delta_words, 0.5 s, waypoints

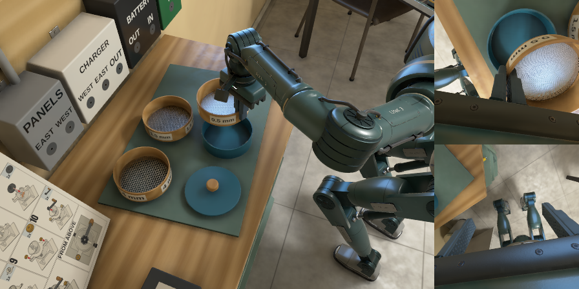R 294 436 911, 0 100 0, 65 0 76, 110. L 45 661 602, 0 100 0, -66 0 75, 4. Base. Camera 776, -2 80 61, 100 2 0

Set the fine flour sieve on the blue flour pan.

R tipaway 0 L right 8 down 18 near 44 ccw 4 close 3
